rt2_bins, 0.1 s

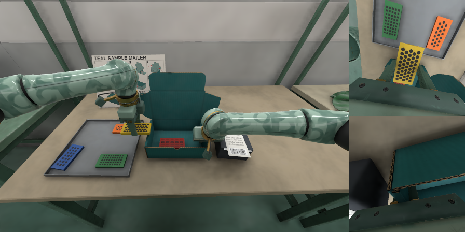R 554 -127 823, 41 0 -91, 1 100 0, 9. L 542 150 923, 0 1 -100, 100 1 0, 54. Base. Head 0 41. Camera 193 0 1281, 76 0 -65, 0 -100 0

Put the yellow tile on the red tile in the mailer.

0 128 128 128 128 128 128 255 128 108 128 128 128 128 153 128 128 128 128 128
